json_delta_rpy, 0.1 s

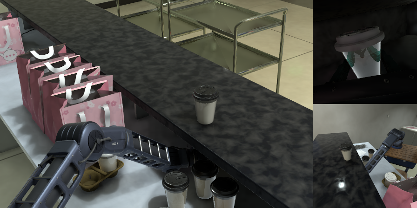R 612 878 886, 93 36 1, 36 -93 0, 72. Camera 698 -558 1884, -21 85 -48, 98 21 -5

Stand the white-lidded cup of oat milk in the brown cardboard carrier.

{"arm": {"position": {"x": -13.6, "y": -4.5, "z": -0.4}, "rotation": {"roll": -0.4, "pitch": 0.1, "yaw": 0.1}, "grip": 0.61}}
